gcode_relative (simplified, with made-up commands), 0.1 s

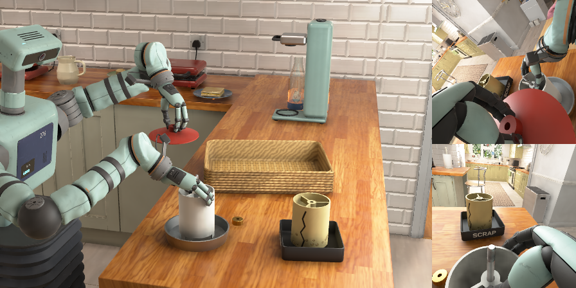R 614 -72 125, 30 55 -78, 88 -48 0, 50, tips 13 8 105, 18 71 105, 3 70 105. L 503 54 260, 0 0 -100, -90 44 0, 20, tips 12 -20 104, 20 -52 106, 5 -54 105. Base. Camera 997 -1397 743, -24 91 -33, 97 25 1

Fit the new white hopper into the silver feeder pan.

T1 G91 G1 X0.0 Y0.0 Z0.0 A0.0 B0.0 C0.0 S53.3
T1 M100 (thumb) 0.0 -4.7 0.0
T1 M100 (index) 0.2 3.8 0.0
T1 M100 (middle) 0.0 2.7 0.1
T2 G91 G1 X0.0 Y0.0 Z0.0 A0.0 B0.0 C0.0 S5.7
